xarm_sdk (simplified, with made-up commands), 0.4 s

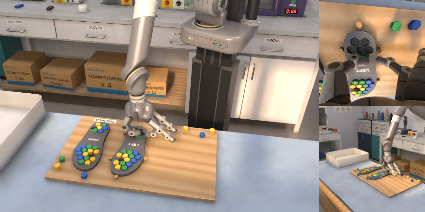R 555 -33 37, -3 8 -100, -37 93 9, 17, tips 0 -19 153, 30 124 157, 0 21 160, -30 125 157. Base. Camera 1385 535 862, -71 -42 -56, -52 86 1
arm.set_servo_cartesian([555.5, -33.3, 36.8, 174.9, 0.1, -158.4])
arm.set_gripper_position(93)
arm.move_thumb(0.0, -19.3, 153.0)
arm.move_index(30.3, 124.3, 157.2)
arm.move_middle(0.0, 20.8, 160.2)
arm.move_ring(-30.3, 124.7, 156.9)
base.move(0.0, 0.0, 0.0)

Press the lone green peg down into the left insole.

arm.set_servo_cartesian([553.8, -31.8, 37.9, 174.1, -0.2, -158.3])
arm.set_gripper_position(182)
arm.move_thumb(0.0, -32.3, 162.2)
arm.move_index(30.3, 124.0, 157.5)
arm.move_middle(0.0, 24.8, 160.2)
arm.move_ring(-30.3, 125.1, 157.1)
base.move(0.1, 0.0, 0.0)
